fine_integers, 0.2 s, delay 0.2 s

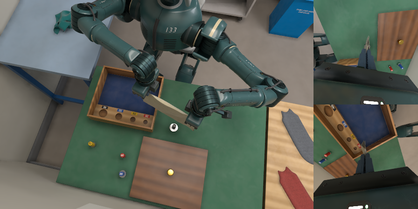R 383 102 213, 0 -1 -100, -100 -1 0, 2. L 385 313 216, 0 1 -100, 100 1 0, 2. Base. Camera 626 296 961, -28 -17 -95, -51 86 0
38269,10217,21339,22355,-22025,98,218,38472,31316,21557,-22065,-22283,-122,240,0,0,0

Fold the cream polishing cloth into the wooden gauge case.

38258,10318,21331,22334,-22020,135,41,38452,31430,21544,-22091,-22294,-105,239,32,-711,-185
